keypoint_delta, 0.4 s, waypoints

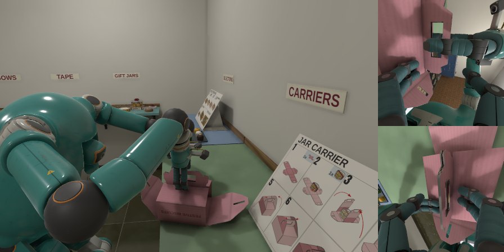R -15 349 660, 9 89 44, -18 45 -87, 66, tips 0 -42 146, 12 41 147, -12 41 147. L -61 328 688, -20 34 -92, -7 -94 -33, 85, tips 0 52 145, 12 -50 147, -12 -50 147. Base. Camera 471, 0 26 96, 100 1 0

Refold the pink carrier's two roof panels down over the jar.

R505500529488538447491498456t500509499i500493500m500493500 L500500500500500500500500500t500500500i500500500m500500500 B500500500
